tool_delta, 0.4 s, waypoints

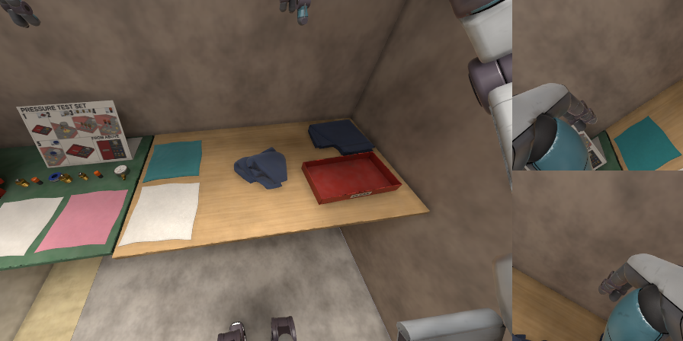R 85 67 532, -1 100 1, -11 -1 99, 119, tips 21 -14 152, 30 130 154, 6 130 155. L -434 65 370, 0 100 0, 12 0 -99, 119, tips 21 14 152, 30 -130 154, 6 -130 154. Base. Camera 696, 0 77 64, 100 0 0

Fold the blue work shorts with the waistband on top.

R502502500500500500500t500500500 L498498500500500500500 B533520500
